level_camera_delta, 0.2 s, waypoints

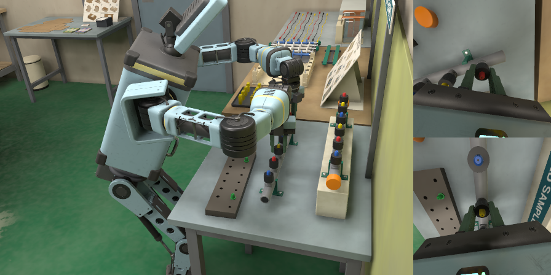R 196 753 1208, 0 100 -1, 99 0 -17, 30. L 281 754 1449, 0 100 0, 79 0 62, 29. Base. Camera 855, -4 49 87, 100 8 0

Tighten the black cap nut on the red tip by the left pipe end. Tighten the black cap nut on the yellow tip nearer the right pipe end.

R500500500500488499510 L500500500500488500510 B500500500
